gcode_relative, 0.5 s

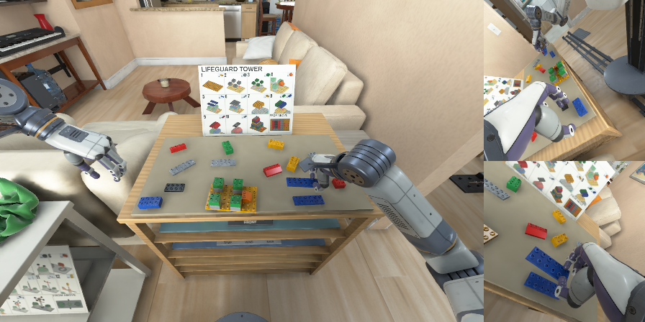R 477 -221 82, 0 0 -100, 100 -2 0, 7, tips 18 30 107, 18 62 109, 7 44 68, -10 41 61, -21 40 55. L 438 353 164, 0 0 -100, 0 100 0, 43, tips 15 -18 124, 24 -76 126, 7 -76 125, -10 -40 66, -21 -40 59. Base. Head 0 45. Camera 132 0 521, 71 0 -71, 0 -100 0

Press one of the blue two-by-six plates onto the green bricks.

T1 G91 G1 X12.6 Y133.5 Z0.1 A-0.1 B-0.3 C-0.6 S0.0
T2 G91 G1 X0.0 Y0.0 Z0.0 A0.0 B0.0 C0.0 S42.7
